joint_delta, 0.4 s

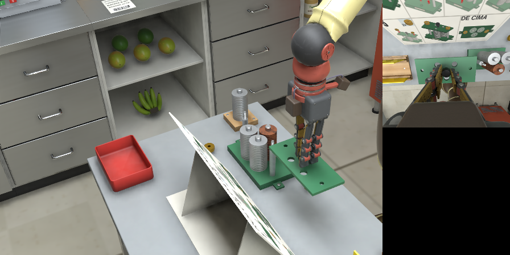R joints -9 14 26 88 -1 52 13, 611 84 194, 1 -1 -100, -7 -100 1, 22. Torso joints 260. Base. Camera 1193 796 968, -32 -73 -60, -88 46 -9

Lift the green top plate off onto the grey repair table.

R447552522478506447549488 B500500500
